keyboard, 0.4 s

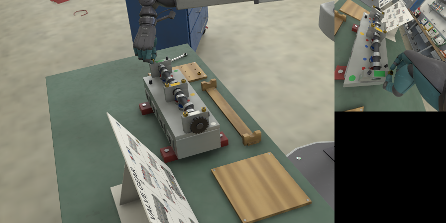R -139 704 1407, 0 100 1, -24 1 -97, 3, tips 18 32 104, 19 64 104, 6 36 86, -8 31 78, -18 32 69. Base. Camera 850, -6 55 83, 99 12 0

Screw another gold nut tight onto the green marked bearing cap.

> f2 s2 q35 x1
